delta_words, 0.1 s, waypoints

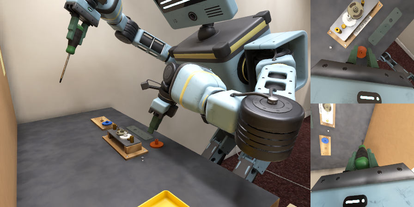R -268 -54 675, -31 91 -28, -36 -39 -85, 29. L -12 255 635, -38 91 18, 43 0 90, 26. Base. Camera 322, -1 25 97, 100 2 0

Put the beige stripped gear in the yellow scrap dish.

R down 1 tipaway 0 close 28 L left 17 up 18 away 1 tipaway 0 B499500500
